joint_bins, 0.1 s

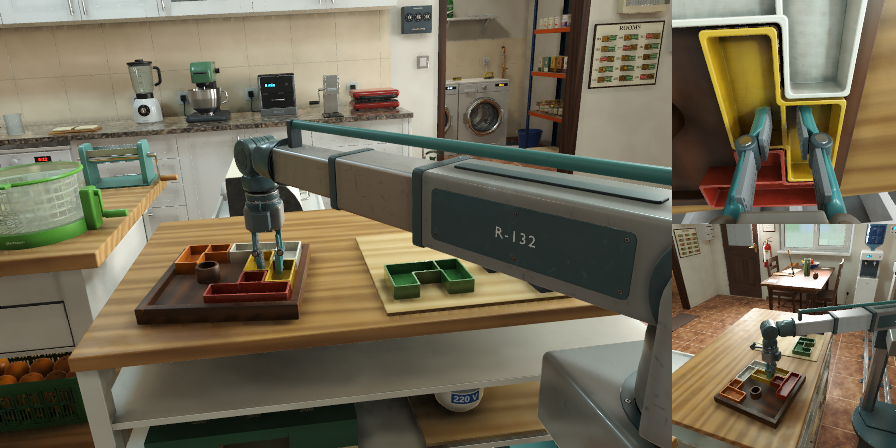R joints 58 90 150 150 0 -90 40, 447 -648 44, -1 -1 -100, -99 15 0, 24. Torso joints 622. Base. Camera 403 307 453, -9 -94 -33, -99 12 -5

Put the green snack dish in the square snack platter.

128 130 128 128 128 126 128 64 128 128 128 128
